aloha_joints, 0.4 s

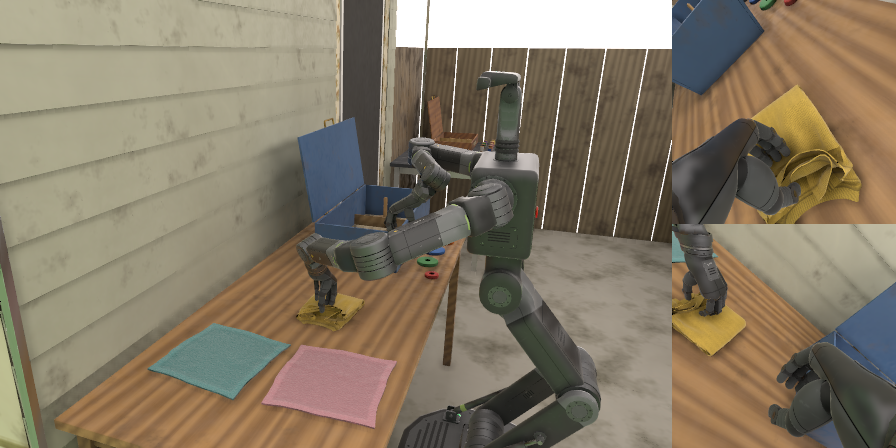R joints 95 29 -95 144 55 -100 111, 311 -67 998, 0 -1 -100, 100 2 0, 29, tips 15 25 124, 21 69 125, 4 69 125, -13 70 122, -28 72 109. L joints 70 42 -87 82 98 -61 -60, 474 188 821, 1 20 -98, 3 98 20, 37, tips 15 -22 124, 21 -73 125, 4 -74 125, -13 -73 122, -28 -74 109. Torso joints 320. Base. Camera -62 1545 1572, 33 -89 -31, -94 -35 1
[1.224, 0.736, -1.527, 1.427, 1.718, -1.069, -1.039, 0.39, 0.015, -0.022, 0.124, 0.021, -0.073, 0.125, 0.004, -0.074, 0.125, -0.013, -0.073, 0.122, -0.028, -0.074, 0.109, 1.656, 0.508, -1.662, 2.508, 0.960, -1.753, 1.944, 0.31, 0.015, 0.025, 0.124, 0.021, 0.069, 0.125, 0.004, 0.069, 0.125, -0.013, 0.070, 0.122, -0.028, 0.072, 0.109, 0.320, 0.000, 0.000, 0.000]

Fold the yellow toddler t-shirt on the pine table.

[1.177, 0.795, -1.475, 1.382, 1.799, -1.076, -1.182, 0.37, 0.015, -0.022, 0.124, 0.021, -0.072, 0.125, 0.004, -0.073, 0.125, -0.012, -0.073, 0.122, -0.028, -0.075, 0.109, 1.656, 0.508, -1.662, 2.508, 0.960, -1.752, 1.944, 0.31, 0.015, 0.024, 0.124, 0.021, 0.069, 0.125, 0.004, 0.069, 0.125, -0.013, 0.070, 0.122, -0.027, 0.072, 0.109, 0.320, 0.000, 0.000, 0.000]
